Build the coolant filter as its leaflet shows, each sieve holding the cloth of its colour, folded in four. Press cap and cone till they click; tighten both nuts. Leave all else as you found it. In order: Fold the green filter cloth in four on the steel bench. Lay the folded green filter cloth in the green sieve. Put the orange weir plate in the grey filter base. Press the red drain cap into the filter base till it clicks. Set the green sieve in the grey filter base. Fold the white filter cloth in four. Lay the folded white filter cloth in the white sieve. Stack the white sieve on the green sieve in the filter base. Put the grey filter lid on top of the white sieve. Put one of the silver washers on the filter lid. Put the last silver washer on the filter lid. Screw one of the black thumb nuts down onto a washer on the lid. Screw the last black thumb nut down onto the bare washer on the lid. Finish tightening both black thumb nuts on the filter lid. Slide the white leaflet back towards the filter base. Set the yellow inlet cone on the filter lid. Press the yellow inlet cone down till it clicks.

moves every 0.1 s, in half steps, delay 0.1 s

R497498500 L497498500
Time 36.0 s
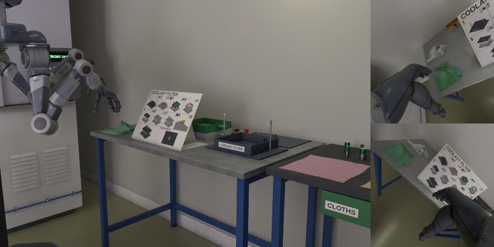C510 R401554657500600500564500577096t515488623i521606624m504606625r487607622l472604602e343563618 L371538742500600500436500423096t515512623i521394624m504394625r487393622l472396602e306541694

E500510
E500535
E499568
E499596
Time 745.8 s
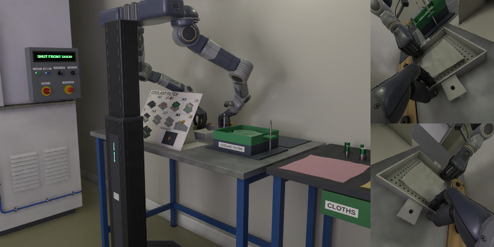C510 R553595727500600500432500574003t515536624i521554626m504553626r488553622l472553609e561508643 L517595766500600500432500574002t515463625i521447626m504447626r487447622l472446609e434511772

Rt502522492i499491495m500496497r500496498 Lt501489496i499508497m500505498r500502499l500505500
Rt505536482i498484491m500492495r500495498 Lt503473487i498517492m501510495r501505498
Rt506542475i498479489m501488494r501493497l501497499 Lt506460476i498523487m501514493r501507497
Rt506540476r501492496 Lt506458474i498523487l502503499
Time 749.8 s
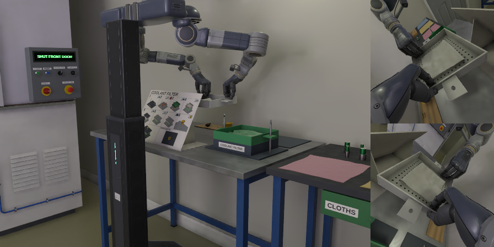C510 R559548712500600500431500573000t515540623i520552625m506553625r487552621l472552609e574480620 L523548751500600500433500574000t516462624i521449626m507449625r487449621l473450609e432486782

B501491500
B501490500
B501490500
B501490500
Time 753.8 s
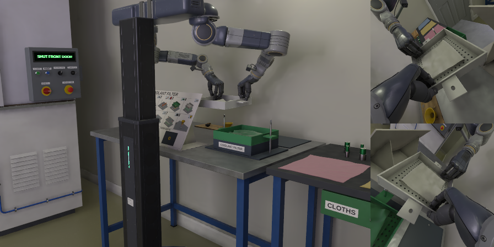C510 R576547697500600500431500573000t515540624i521552625m506552625r487552621l473551609e592480605 L540548735500600500433500574000t516461624i521449626m502449626r487449621l472450609e449486766

B501495500
Lt506459475m502508496l501505498 B501494501
B501494501
B500495500
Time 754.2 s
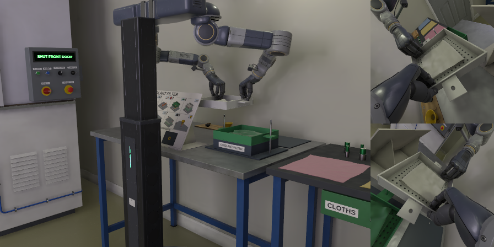C510 R578547696500600500431500573000t515540624i521552625m506552625r487552621l473551609e593480604 L542548734500600500433500574000t515462624i521449626m503449626r487449621l472450609e450486765

B500495499
Lm502509495 B500495500
B501495500
B501495500
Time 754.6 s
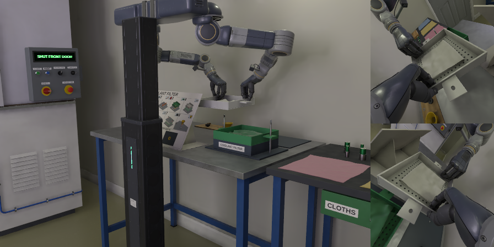C510 R579547694500600500431500573000t515540624i521552625m506552625r487552621l473552609e595480602 L543548732500600500433500574000t515462624i521449626m504449626r487449621l472450609e452486764

Lm500511495 B501495500
B500496500
B500496500
Lm502509496l502505498 B501496500
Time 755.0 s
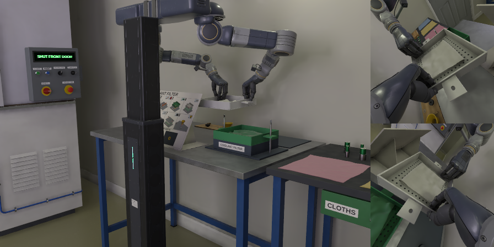C510 R581548692500600500431500573000t515540624i521552625m506552625r487552621l473551609e596480601 L545548731500600500433500574000t515462624i521449626m502449626r487449621l472450609e454486762

B501496500
B500497500
Lm501510495 B500497500
B500497500
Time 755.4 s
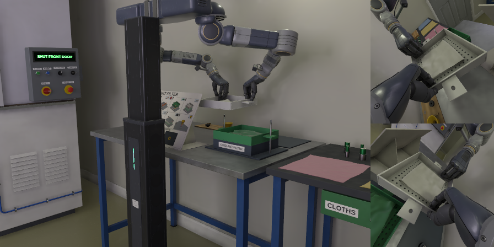C510 R583547691500600500431500573000t515540624i521552625m506552625r487552621l473551609e598480599 L546548730500600500433500574000t515462624i521449626m504449626r487449621l472450609e455486761

Rt505540475i499482490m499489494l500496499
B501498500
hold
Rm500491495l501497499 B500498501
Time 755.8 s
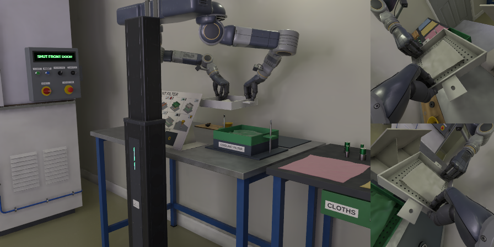C510 R583547691500600500431500573000t515540623i520552624m505553625r487552621l471551609e598480599 L547548730500600500433500574000t515462624i521449626m502449626r487449621l472450609e456486761

hold
hold
hold
B501496500
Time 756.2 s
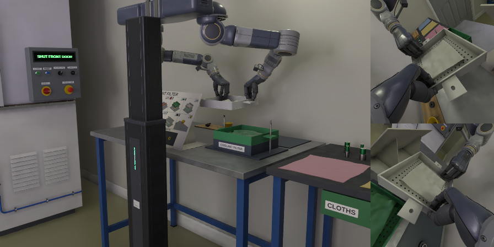C510 R583547690500600500431500572000t515540623i520553624m504553625r487552621l472552609e599480599 L547548729500600500433500574000t515462624i521449626m502449626r487449621l472450609e456486760

B502489500
B502485500
B501489500
hold
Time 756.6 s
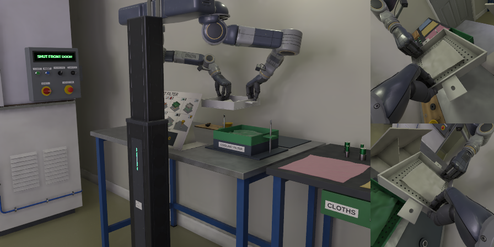C510 R587547688500600500431500572000t515540623i520553624m504553625r487552621l472552609e602480596 L550548727500600500433500574000t515462624i521449626m502449626r487449621l472450609e459486758

hold
L488498509
hold
Lt505459475i498523488m502510494r501505498
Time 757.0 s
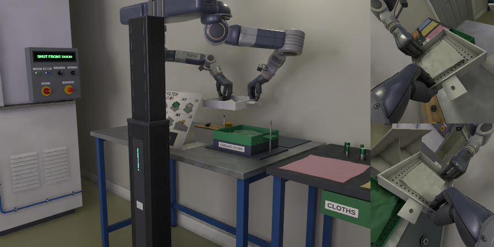C510 R587547688500600500431500572000t515540623i520553624m504553625r487552621l472552609e603480595 L550548726500600500433500574000t515462624i521449626m502449626r487449621l472450609e459486757

hold
hold
hold
hold
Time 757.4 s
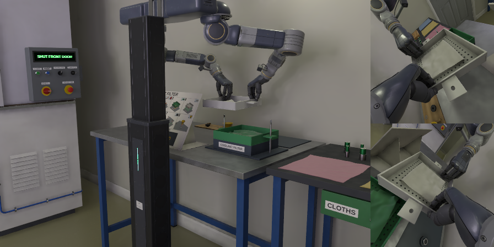C510 R587548687500600500431500573000t515540623i520553624m504553625r487552621l472552609e603480596 L551548726500600500433500574000t515462624i521449626m503449626r487449621l472450609e460486757

R504498478500500500500 L506500477500500500500
R516498454 L516500454
R522498443499502502500 L520498442
R523500442e491496460 L521498440499496502500e534494499
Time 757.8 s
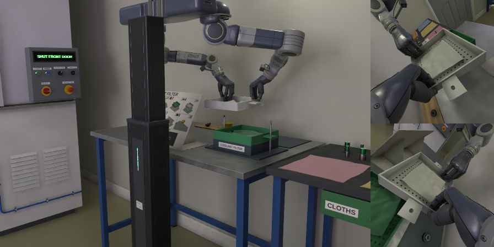C510 R590548681500600500431500572000t515540623i520553624m504553625r487552621l472552609e602481591 L553548720500600500434500575000t515462624i521449626m503449626r487449621l472451609e463486757

R522498443499502502500e491494460 L522496443e538492497
R522498446499502502500e488498460 L522496446497498500500e539496495
R521498448e487500462 L519498446e541498494
R519498446e487500465 L518500448e539498492
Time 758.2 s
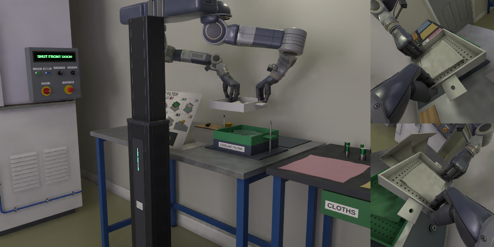C510 R596548668499600499430500572000t515540623i520552624m504553625r487552621l472552609e598480579 L559548706499600499434500575000t515462624i521449626m503449626r487449621l472451609e473485756

R519498446497502500500e486498466 L519498446e540498491
R520498445e486498469 L519498446499496502500e544496489
R520498445498502503500t504540475i500482491l501496498e485498470 L519498446e544494489
R519500449e485500473 L518500448497496500500e541498486
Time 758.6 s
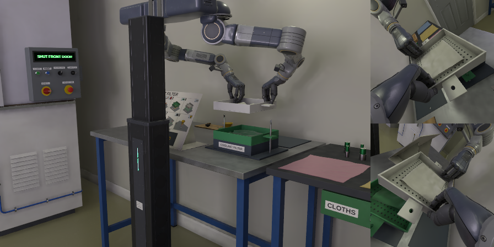C510 R600548657499600499430500572000t515540623i520553624m504553625r487552621l472552609e595480572 L563548696498600499433500575000t515462624i521449626m503449626r487449621l472451609e480484754

R514504463e489502481 L512504461
R505508474e491504485 L505510474
R500510480e493506489 L500512480
R502510481498504499500e493508492 L500510480
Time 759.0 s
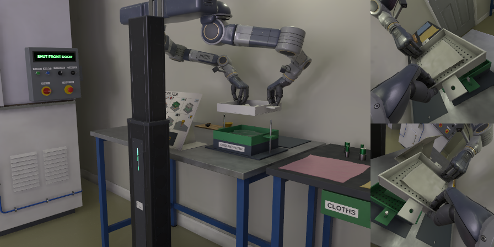C510 R603550649498600498430500572000t514540623i519553624m504553625r487552621l471551609e592481567 L566550687498600498433500574000t515462624i521449626m503449626r487449621l472451609e488484751

R503512480e493506492 L502510481
R502510481500504500500e495504493 L502510481
R500506487 L500506487
hold
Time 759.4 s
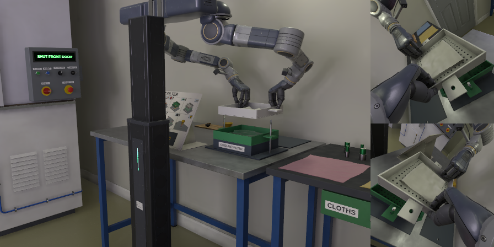C510 R604553645498600498431500572000t514540623i519552624m504553625r487552621l471552609e591482565 L567553683498600498433500574000t515462624i521449626m503449626r487449621l472451609e491485750

Lt504459476i498523488r501504499
hold
hold
hold
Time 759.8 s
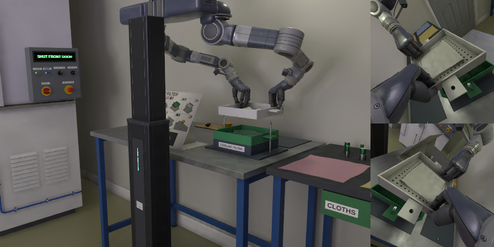C510 R604553645498600498431501572000t514540623i519552624m504553625r487552621l471552609e591482565 L567553684498600498433500574000t515462624i521449626m503449626r488449622l472451609e491485750

L497498500500496500500
R497498500 L496498502
hold
hold
hold
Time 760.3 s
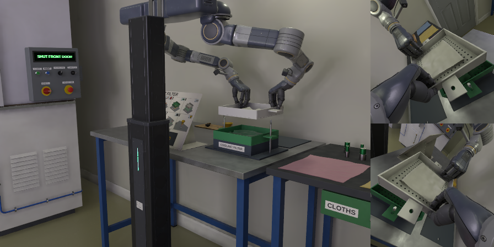C510 R604553645498600498431500572000t514540623i519552624m504553625r487552621l471552609e591482565 L567553684498600498433500574000t515462624i521449626m503449626r488449622l472451609e491485750

R489502491 L488504493
R481508482 L480510484497496500500
R476512479499504502500 L475512480
R476512479 L475512480
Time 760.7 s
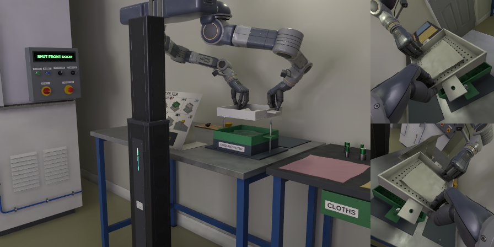C510 R602554643498600498431501572000t514540623i519553624m504553625r487552621l471552609e589483563 L565555681498600497433501574000t515462624i521449626m503449626r488449622l472450609e490486750

R478512480 L476512482499498502500
R481512482e490500487 L480512484
R487512490 L486512492
R495510496 L494512498
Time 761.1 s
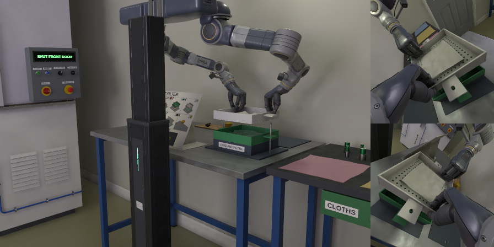C510 R597557639498600497431500572000t514540623i519552624m504553625r487552621l471552609e586484559 L561558677498600497433500574000t515462624i521449626m503449626r488449622l472450609e490487750

R497512500 L497512500e502504497
R497510500i500481491m500491496r502492497l503495498 L497510500e502504497
R497504500 L496504502e501502498
Ri500482492m500492496 L494500501
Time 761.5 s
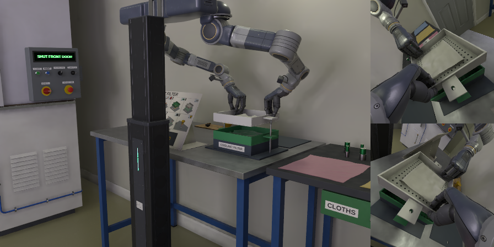C510 R597560639498600497431500572000t514540623i521553625m504553625r487553622l471552609e586485559 L561561677497600497433500574000t515462624i521449626m503449626r488449622l472450609e490489749

Ri498485492r501493497 Lm502511494l503505498
L497498500
Ri499483491m501493496
R498502499i498485493 L497502500
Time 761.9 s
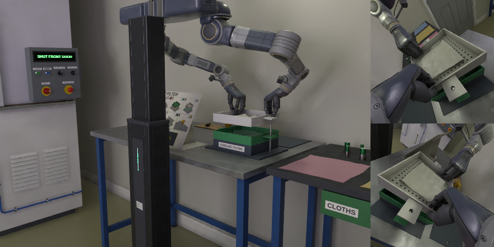C510 R597560639498600497431500572000t515540623i522553624m503553625r488553622l472552609e586485559 L561561677497600497433500574000t515462624i521449626m501449626r488449622l472450609e490488749

R498504499 L497504500
R497506500 L497506500
R496506499i496487494m501493497r501492496 L496506502
R496506499 L496506502
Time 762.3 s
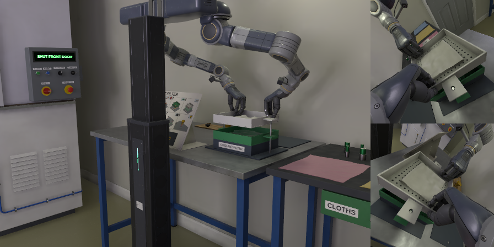C510 R597562639498600497431500572000t515540623i525552625m503553625r488553622l472552609e586486560 L561562677497600497433500574000t515462624i521449626m501449626r488449622l472450609e490489749

R498504499 L497506500
R497506500t505540476i497484493 L497506500
R497506500 L497506500
R497506500i499482491 L497506500
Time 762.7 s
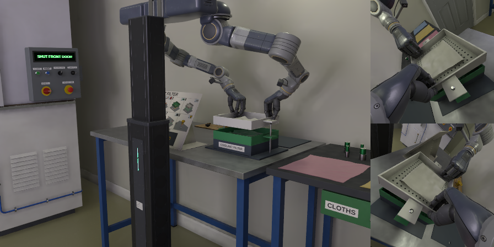C510 R597564639498600497431500572000t514540623i517553625m503553625r487553622l471552609e586487560 L561564677497600497433500574000t515462624i521449626m501449626r488449622l472450609e490491748

R497504500i502480490 L496504499
L496502499
Ri500482491
R496498499i499483492 Li498522489m504512494l502505498
